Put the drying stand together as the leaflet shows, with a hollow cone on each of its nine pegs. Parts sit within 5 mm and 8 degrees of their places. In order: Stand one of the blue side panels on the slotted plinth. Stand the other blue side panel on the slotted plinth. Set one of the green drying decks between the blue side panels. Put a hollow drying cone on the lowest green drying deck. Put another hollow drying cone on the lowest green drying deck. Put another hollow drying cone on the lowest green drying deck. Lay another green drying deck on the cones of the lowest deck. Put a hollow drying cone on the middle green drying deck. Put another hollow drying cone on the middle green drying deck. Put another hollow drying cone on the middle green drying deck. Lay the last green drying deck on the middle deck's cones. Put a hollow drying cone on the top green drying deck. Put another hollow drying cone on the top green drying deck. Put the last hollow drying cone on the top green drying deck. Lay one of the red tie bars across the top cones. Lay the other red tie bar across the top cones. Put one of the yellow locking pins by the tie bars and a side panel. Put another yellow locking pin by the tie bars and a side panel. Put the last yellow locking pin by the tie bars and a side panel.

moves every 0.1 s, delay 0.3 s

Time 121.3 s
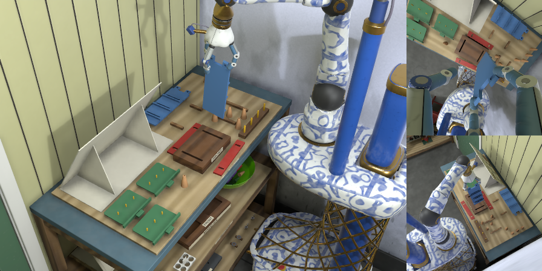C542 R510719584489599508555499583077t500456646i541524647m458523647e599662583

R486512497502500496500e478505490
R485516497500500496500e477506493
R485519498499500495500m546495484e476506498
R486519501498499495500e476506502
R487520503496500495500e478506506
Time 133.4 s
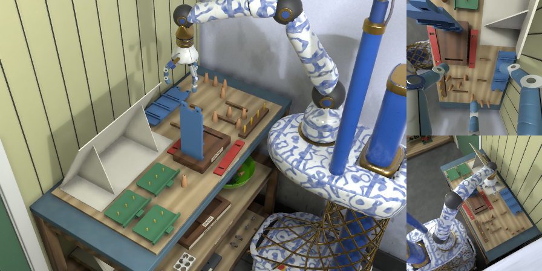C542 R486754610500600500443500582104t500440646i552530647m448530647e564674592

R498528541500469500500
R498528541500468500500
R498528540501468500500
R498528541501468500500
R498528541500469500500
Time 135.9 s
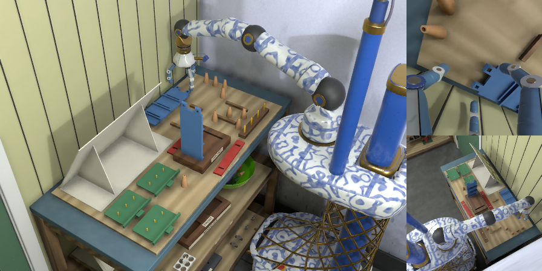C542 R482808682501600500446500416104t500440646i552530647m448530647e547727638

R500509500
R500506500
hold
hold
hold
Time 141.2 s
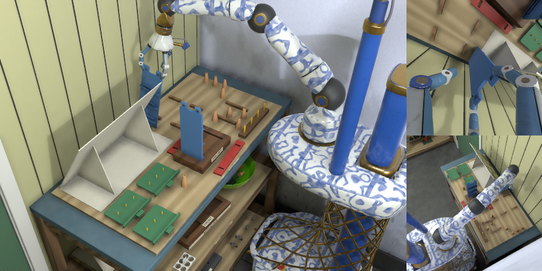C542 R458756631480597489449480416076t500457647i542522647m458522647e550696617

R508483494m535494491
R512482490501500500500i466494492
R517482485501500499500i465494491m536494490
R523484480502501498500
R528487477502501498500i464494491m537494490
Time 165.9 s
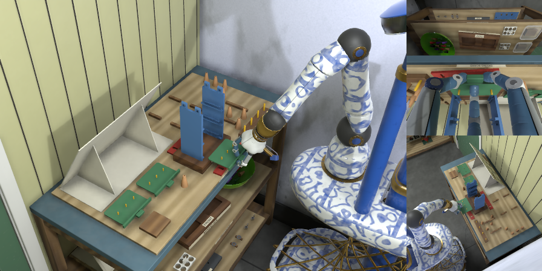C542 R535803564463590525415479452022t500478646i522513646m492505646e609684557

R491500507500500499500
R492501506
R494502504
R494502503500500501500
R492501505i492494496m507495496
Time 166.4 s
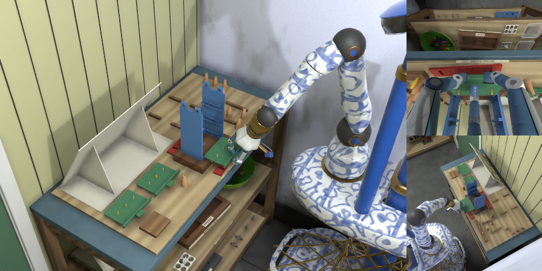C542 R531803567465590525414480453022t500478646i522513646m492505646e606684558

R489500507500500501500
R484500511501500501500
R479500514501500502500
R476501516501500502500
R476500516
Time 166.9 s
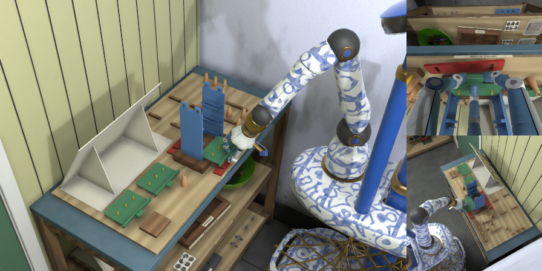C542 R526804570465590525414479453022t500478646i522513646m492505646e603686559

R479500514501500501500t500509497i491494496m508494495
R483500511t500508497i492495497m507495496
R489499507
R494499504
Ri492494497
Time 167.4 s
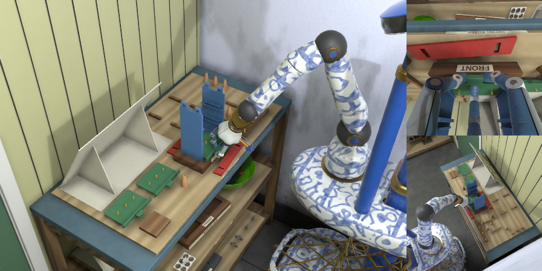C542 R515804577463589526414478453022t500478646i522513646m492505646e594689562

R499500501500500501500
hold
hold
Rt500506498i494496498m505496497
Rt500502499i498499499m502499499
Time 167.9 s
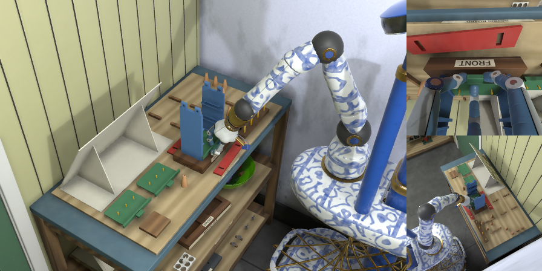C542 R512804579462589526415478453022t500478646i522513646m492505646e592690563

Rt500499500i501500500m499500500
Rt500499500i501501500m499501500
Rt500498500i502501500m498501500
Rt500497500i502501500m498501500
Rt500494500i505503500m494503500
Rt500491500i507504500m487507500
Rt500495500i505502500m485509500
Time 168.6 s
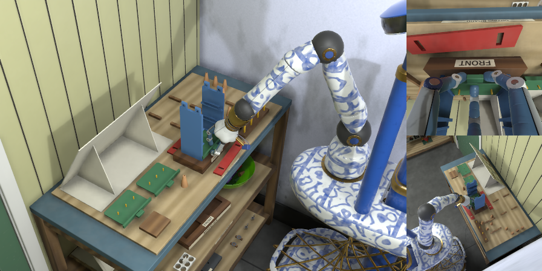C542 R512804579462589526415477453027t500475646i524514646m490506647e592690563

Rt500499500i501500500
Ri498499500
Ri497498501
Rm499500500
hold
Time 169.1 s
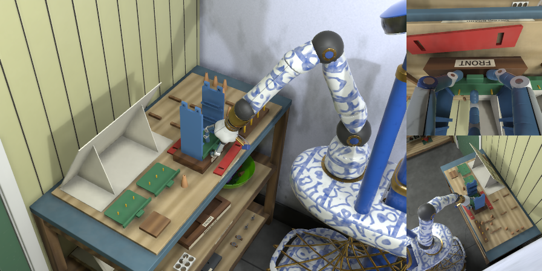C542 R512804579462589526415477453047t500468646i530517646m475515647e592690563

hold
R503494498t500502500i497499500m503498500
R507488495t500504500i495497500m505497500
R516482489t500504500i495497500
R524481484t500504501i495497500m505497500
R527485483t500504501
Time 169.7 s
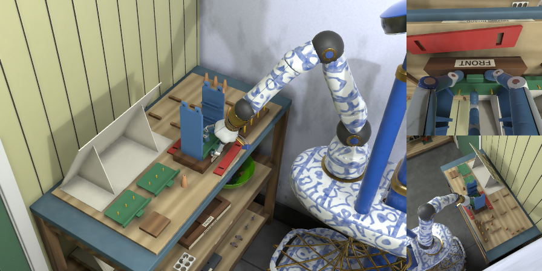C542 R513804579462589526415477453045t500469646i527515647m474515647e593689563

R523491485500500499500t500501500i497498499m503499499
R513496491t500506498i492496497m507496497
Rt500502500i499500500m500501500
R501500500t500501500i502501501m498501501
hold
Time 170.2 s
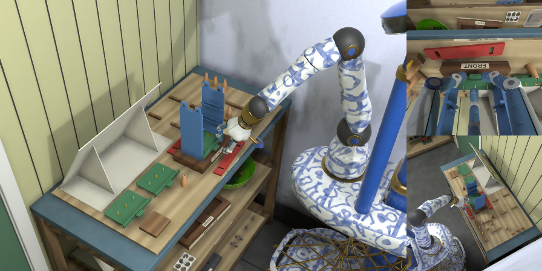C542 R523796572462589526415477453031t500475647i520511647m480511647e607684559

B499501500
B498506500
B495515500
B491524501
B489528501
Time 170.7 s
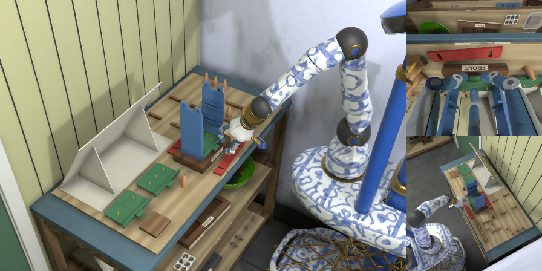C542 R525796571462589526415478453030t500477646i520511647m480511647e608684558

B490527501
B493521501
B496513500
hold
hold
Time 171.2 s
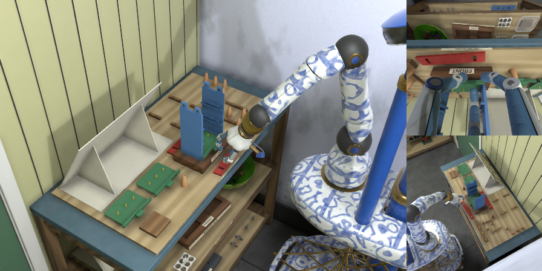C542 R522796557462589526415478453030t500477646i520511647m480512647e605684545

hold
hold
R492500496498503498500
R482500491495507495500
R469502486491512492500
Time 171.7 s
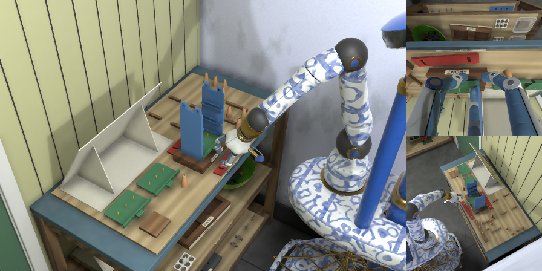C542 R521796556462589526415478453030t500477646i520511647m480512647e604684544

R462503483488515490500
R458505485487517489500
R456507487487517489500
R454508489486517489500
R456507490487516490500
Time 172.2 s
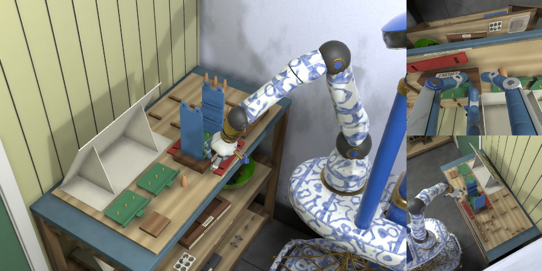C542 R508797549478596519405484472030t500477646i520511647m480512647e585691547

R464505492489514492500
R474504494492510495500
R487502498496505498500
hold
R499499500
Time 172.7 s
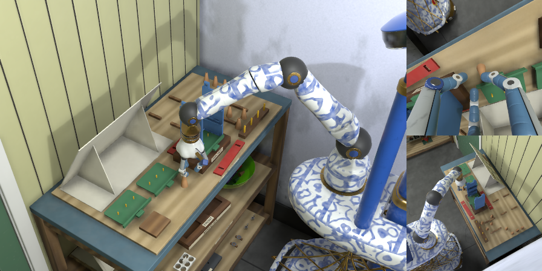C542 R489800544499600503400499500030t500477646i520511647m480512647e565707552

hold
hold
hold
hold
hold
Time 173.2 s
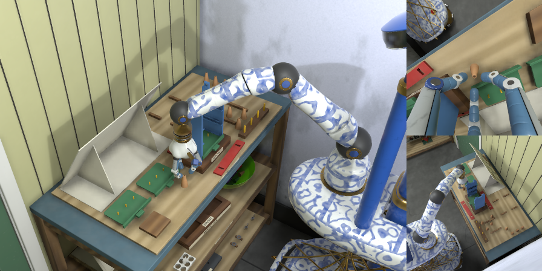C542 R486801543502600499400502505030t500477646i520511647m480512647e561710552

hold
R499500501
hold
R500500500
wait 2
R500504500
R500509500500501500500
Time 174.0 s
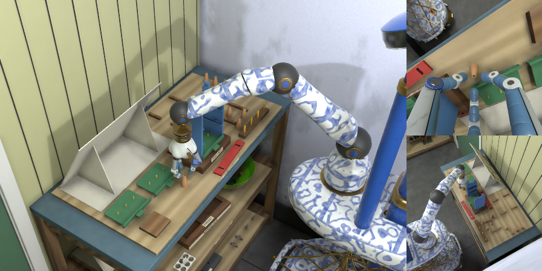C542 R485801543501600499400501505030t500477646i520511647m480512647e561710552

R501515499
R501518499
R501517499
R501513499
R501507499
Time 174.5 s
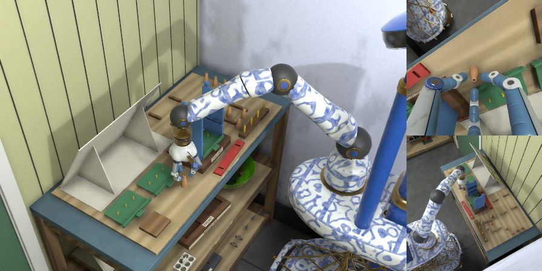C542 R486806543501600499400501505030t500477646i520511647m480512647e560712552

hold
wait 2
Rt500505500i495497500m504497500
hold
Rt500505500i495497500m505497500
Rt500505500i495497500m505498500
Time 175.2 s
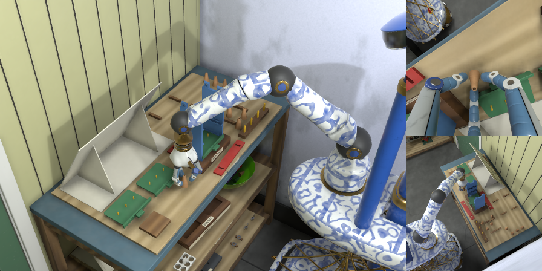C542 R486810542501600499400501505030t500477646i520511647m480511647e559713552

Rt500505500i495497500m505498500
Rt500505500i495497500m505497500
Rt500505500m505497499
Rt500503498i495497497m504497497
Rt500505497i491495495m508496495
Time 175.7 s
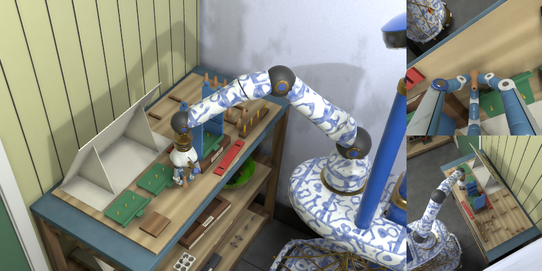C542 R486810542501600499400501505015t500485647i513507647m486508647e559713552

hold
R500496500m507496496
R500489500i492496496
R505482501
R515479502501500499500
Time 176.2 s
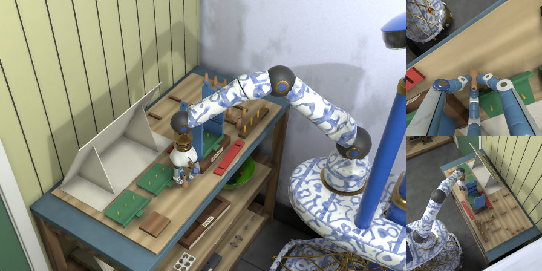C542 R486810542501600499400501505011t500486647i512506647m488507647e559713552

R528481503502500498500
R541486504503500498500
R547490507504500497500
R548491512504500497500
R542490521505500496500
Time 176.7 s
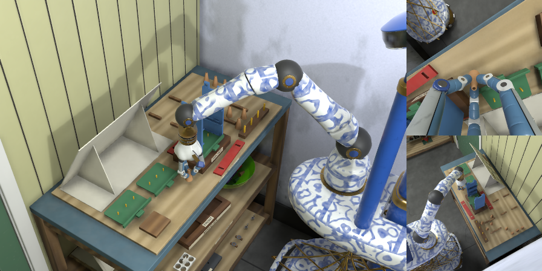C542 R492802543502600501400502505011t500486647i512506647m488507646e565706552

R534489533505500495500
R528489541506500495500
R525489544506500495500
R525488544506500495500
R524488545506500495500
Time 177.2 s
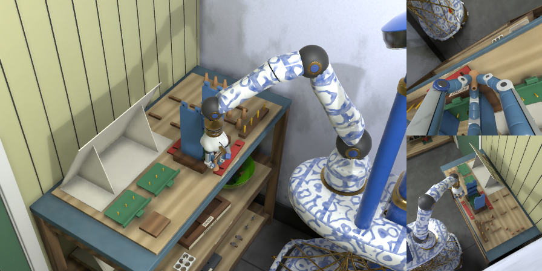C542 R514796552506599508400506506011t500486647i512506647m488507646e581694552

R514491541506500496500
R497496534
R480499527502500499500
R471501524
R468502522m506496497
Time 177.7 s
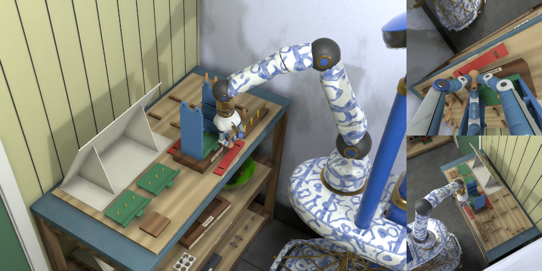C542 R526791575513597518401512506011t500486647i512506647m488507646e588691554

R468503522
R471503519
R476502515
R485501509
R494500504
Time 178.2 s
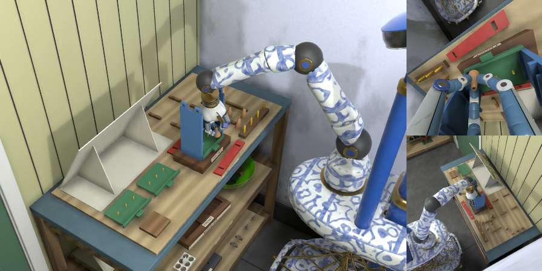C542 R510791588515597519401514507011t500486647i512506647m488507646e574701562

R499500501
hold
hold
hold
R500501499
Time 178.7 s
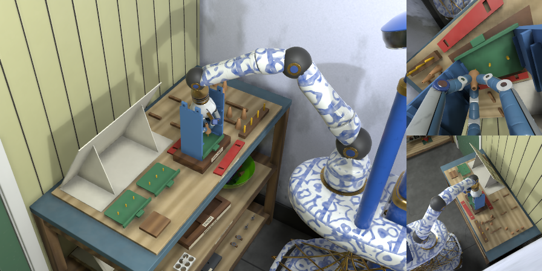C542 R505792592514597519401513506011t500486647i512506647m488507646e571703563

R500502499
R501503498
R501504498
R501506500
R500508501
R500507501
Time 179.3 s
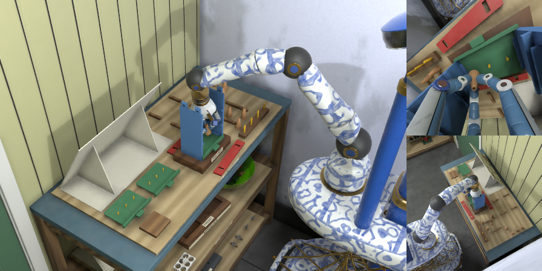C542 R505793591514597520401513506011t500486647i512506647m488507646e571703563

R500505500
hold
hold
hold
hold
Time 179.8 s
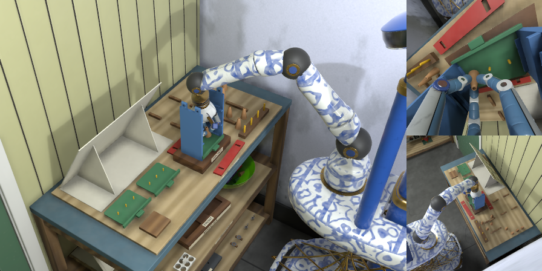C542 R505796591514597520401513506011t500486647i512506647m488507646e570704563

Rt500504498i494497497m504498498
Rt500501499i498499499m501499499
Rt500499500i501500500m499500500
Rt500499500i501501500m499500500
Rt500498500i502501500m499501500
Rt500497500i502501500m498501500
Rt500496500i503502500m497502500
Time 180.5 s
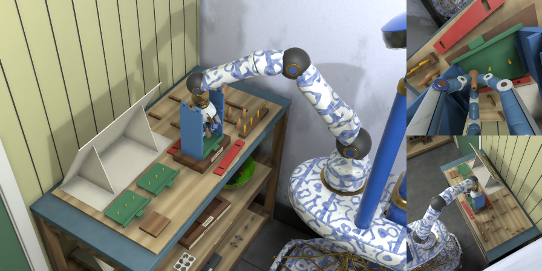C542 R505796591514597520401513506014t500485647i513507647m486507647e570704563

Rt500498500i503502500
Rt500499500i502502499m499501500
Ri501501499
hold
hold
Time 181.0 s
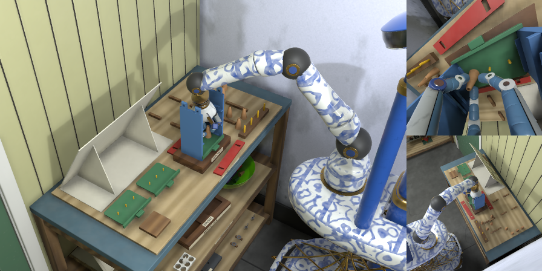C542 R505796591514597520401513506021t500481647i516509647m484509647e570704563

R500494500t500496500i504502500m497502500
R501487499
R502480499m497502500
R505475497
R513476491
R523480484
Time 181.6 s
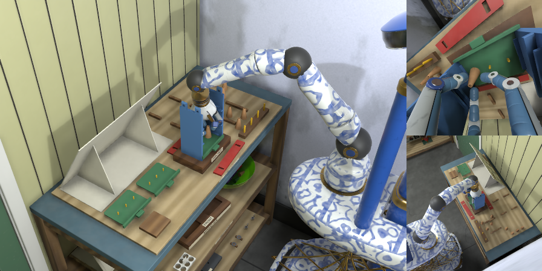C542 R506792591514597520401513506029t500478647i520511646m481511647e572703562

R534488478
R541494474
R544499476499498499500
R544503484498496499500
R540510505495492500500
